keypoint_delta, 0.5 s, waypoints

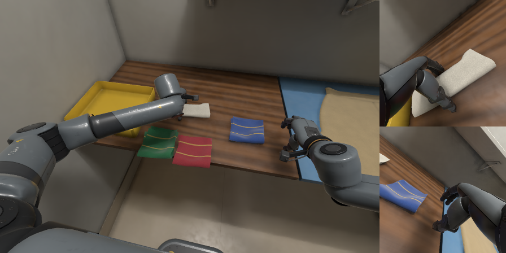R 329 467 340, 8 93 37, 19 -38 91, 60, tips 17 9 124, 27 85 125, 6 85 125, -13 40 67. L -37 527 537, 2 100 0, -11 0 -99, 92, tips 17 7 124, 28 -100 125, 6 -101 125, -13 -40 67. Base. Head 11 50. Camera 547, 0 77 64, 100 0 0

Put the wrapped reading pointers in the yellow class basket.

R501500501497502494499499503t500500500i500500500m500500500r500500499 L500500500501499515499500485t500491500i500507500m500508500r500500500 B500500500
